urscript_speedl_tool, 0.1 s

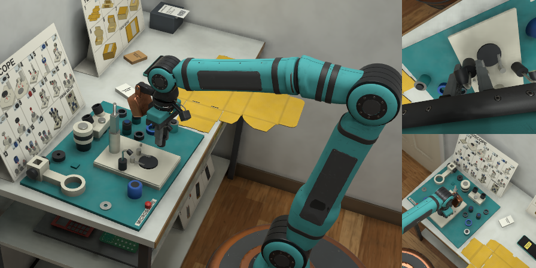R -12 1059 1296, 0 100 -1, -52 -1 -85, 25. Camera 1158, 6 62 78, 100 -10 0

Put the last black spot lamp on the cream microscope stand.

speedl(in_tool([-0.164, 0.018, 0.029, 0.00, 0.00, 0.00]), a=5)
rq_move(255)
